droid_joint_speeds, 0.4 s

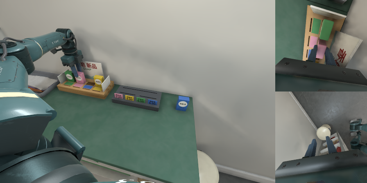R joints 84 58 -71 115 -99 102 147, 445 -263 184, 20 -8 -98, -98 3 -20, 32. L joints 95 74 -103 43 -84 85 80, 403 696 99, 0 2 -100, 94 35 1, 26. Torso joints 349. Base. Head 36 40. Camera 98 50 487, 62 45 -64, 59 -81 0

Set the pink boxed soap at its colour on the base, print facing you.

[0.00, 0.00, 0.00, 0.00, 0.00, 0.00, 0.00, 0.71, -0.03, 0.00, 0.00, -0.01, 0.02, -0.03, 0.00, 0.80, 0.000, 0.000, 0.000, 0.000, 0.00, 0.00]
